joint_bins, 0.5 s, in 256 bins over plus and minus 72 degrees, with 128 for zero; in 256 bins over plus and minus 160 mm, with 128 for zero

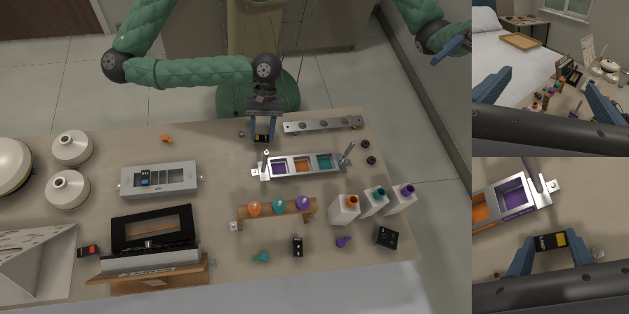R joints 29 51 -46 131 -159 97 75, 653 -278 41, 56 -21 -80, -35 -94 0, 47. L joints 53 20 -25 100 -97 63 -26, 870 8 428, 32 -93 -18, -95 -32 -5, 110. Torso joints 619. Camera 1105 -517 835, -45 15 -88, 32 95 0

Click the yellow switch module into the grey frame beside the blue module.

131 141 136 133 148 113 109 85 128 128 128 128 128 128 128 255 128
